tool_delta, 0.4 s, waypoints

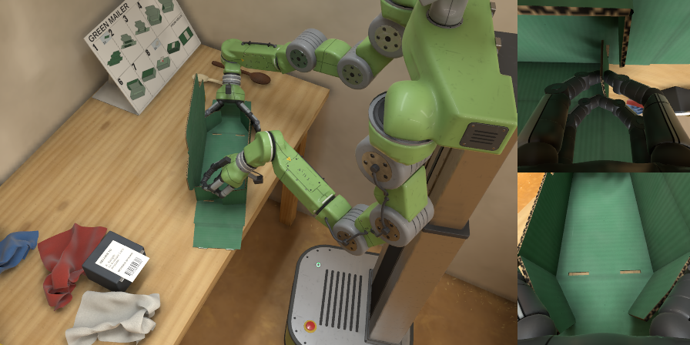R -68 1268 1152, -5 60 -80, -100 0 6, 126, tips 18 -96 131, 18 97 133, -18 94 135, -18 -95 134. L -112 1224 900, -65 76 4, -6 1 -100, 0, tips 19 5 144, 18 -7 146, -18 -7 147, -18 0 142. Base. Camera 2113, 2 79 61, 100 -2 0

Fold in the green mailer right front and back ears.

R499501497500520500500t500506504i500493503m500493503r500508504 L508500507500503501500t500474483i500540468m500545463r500463473 B500500500
